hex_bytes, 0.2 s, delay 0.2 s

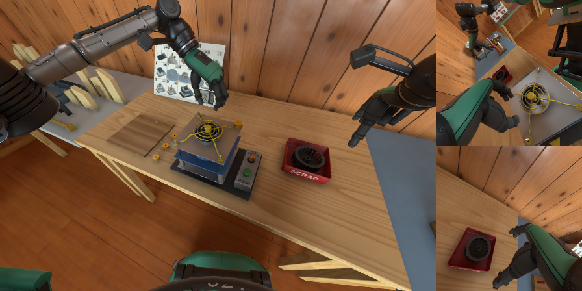R 348 253 272, 0 100 0, 63 0 78, 96, tips 15 -12 123, 23 106 124, 6 106 126, -10 40 66, -22 39 60. L -31 250 389, 1 100 2, -90 0 44, 40, tips 15 -19 125, 24 -74 126, 7 -74 125, -10 -41 65, -22 -40 58. Base. Head 4 41. Camera 480, -1 75 66, 100 1 0

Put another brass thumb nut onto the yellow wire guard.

800800800800800800000800800800800800800800800800800800800800800800851A5280880D7F454B95480080080080080080080080080080080080080880D814800800800800800
